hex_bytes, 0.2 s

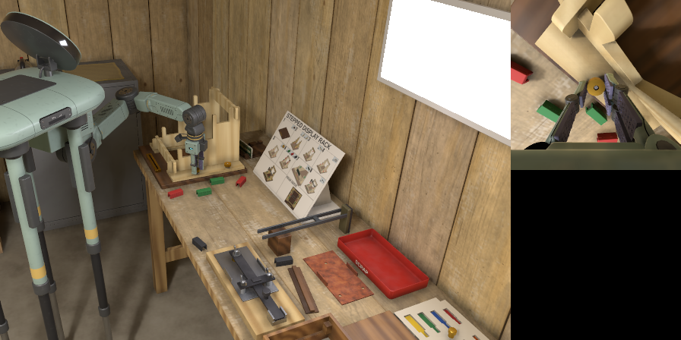R -206 993 1807, -1 99 13, 31 -12 94, 28. Base. Camera 1051, 2 48 88, 100 -4 0

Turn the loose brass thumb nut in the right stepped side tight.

80080080080380B7BCAE9800800800
